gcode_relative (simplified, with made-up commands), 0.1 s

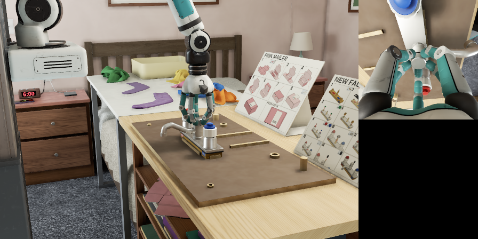R 514 -67 109, 0 0 -100, -40 92 0, 30, tips 0 -22 147, 21 -8 147, 14 19 147, -13 19 147, -22 -7 147. Base. Camera 3 -1258 457, 34 91 -26, 93 -35 -2

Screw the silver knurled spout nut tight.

G91 G1 X0.0 Y0.0 Z0.0 A0.0 B0.0 C-11.3 S25.3
M100 (thumb) 0.0 4.6 -1.7
M100 (index) -1.8 0.9 -2.5
M100 (middle) -2.4 -3.8 -1.8
M100 (ring) 4.0 -4.3 -2.3
M100 (little) 5.5 2.0 -2.3
